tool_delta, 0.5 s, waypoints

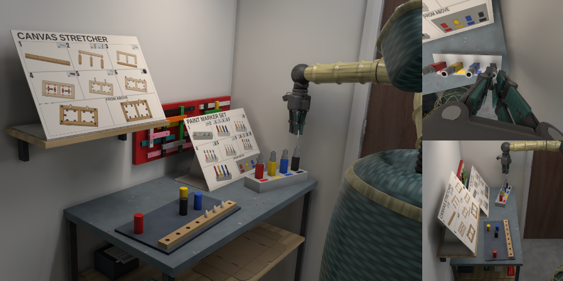R 377 346 1591, 1 100 -1, 93 0 36, 11. Base. Camera 1368, 1 25 97, 100 -5 0

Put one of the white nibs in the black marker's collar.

R504506519499501498489 B500500500
